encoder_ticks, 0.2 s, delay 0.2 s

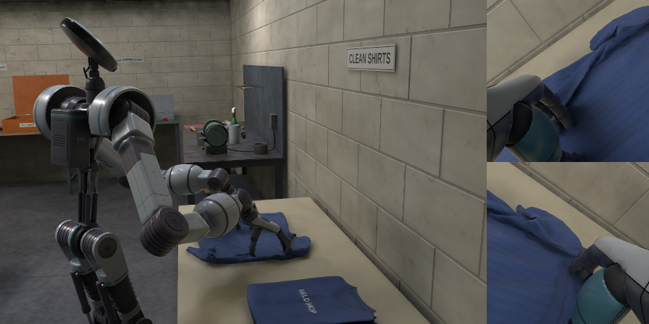R joints -28 44 15 122 11 -69 63, 373 -550 23, 1 -1 -100, 71 -70 1, 119, tips 22 -10 152, 30 130 153, 6 129 155. L joints 52 6 -76 87 25 -62 33, 564 -287 22, 0 0 -100, -71 70 0, 40, tips 22 -28 154, 29 -88 154, 6 -88 154. Torso joints 566. Base. Camera -1045 -1544 774, 77 60 -22, 61 -79 -3
1730,2544,2223,3440,2173,1263,2770,119,22,-10,152,30,130,153,6,129,155,2639,2115,1183,3036,2333,1347,2428,40,22,-28,154,29,-88,154,6,-88,154,566,0,0,2048

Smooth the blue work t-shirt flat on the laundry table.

1681,2542,2271,3436,2194,1298,2755,118,22,-9,152,30,130,153,5,130,155,2638,2115,1183,3035,2330,1349,2429,41,21,-26,153,29,-87,154,6,-89,155,566,0,0,2048
